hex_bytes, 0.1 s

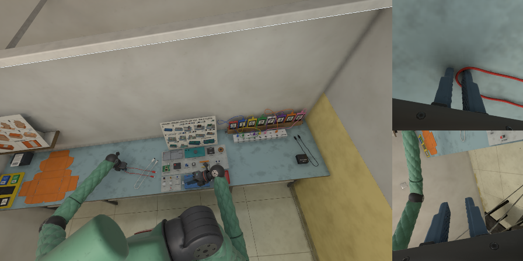R -185 1130 307, -89 43 -13, 44 90 -6, 24. L -763 1410 509, -1 100 0, 99 1 -10, 14. Base. Camera 1422, -10 85 51, 99 11 0

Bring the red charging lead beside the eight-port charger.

800800800800800800C76800800800800800800EA5800800800
